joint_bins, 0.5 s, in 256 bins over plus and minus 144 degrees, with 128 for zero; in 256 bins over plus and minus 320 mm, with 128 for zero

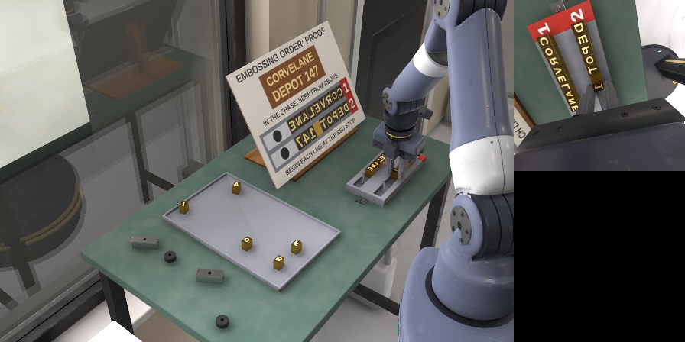R joints 62 41 101 -11 33 -122, 234 -384 37, -5 -13 -99, -93 37 0, 19. Torso joints 551. Base. Camera 212 780 874, 25 -76 -60, -95 -30 -2

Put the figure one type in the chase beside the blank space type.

128 128 128 128 128 128 79 128 128 128 128
